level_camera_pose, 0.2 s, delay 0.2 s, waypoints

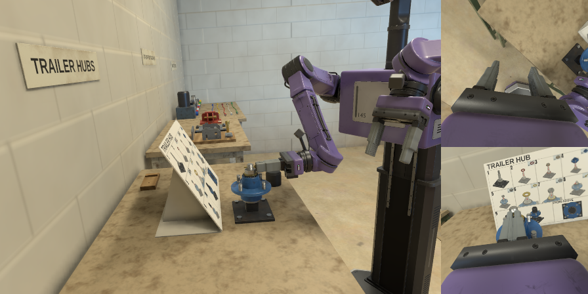R 101 310 868, -100 5 -3, -3 0 100, 3. L 348 207 614, -35 91 -23, -55 0 84, 63. Base. Camera 461, -2 26 96, 100 7 0
R525577467400505497497500600003 L587552404465591477445500584063 B500500500

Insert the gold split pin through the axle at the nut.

R525577467400506497497500600000 L587551403465591477445500584063 B499500499
